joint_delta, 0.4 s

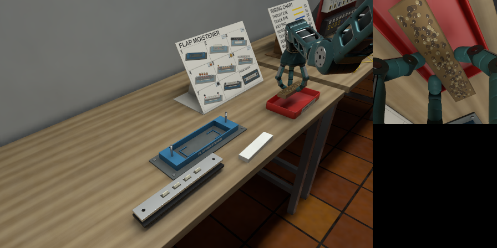R joints 30 34 61 -18 -62 -156, 526 -303 86, -7 -1 -100, -62 78 4, 37, tips 0 -22 151, 31 18 153, -19 11 150. Torso joints 815. Base. Camera -81 563 590, 71 -43 -56, -55 -84 -5

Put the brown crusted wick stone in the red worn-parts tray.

R506506477520527466485t500507497i481491493m509496496 B500500500
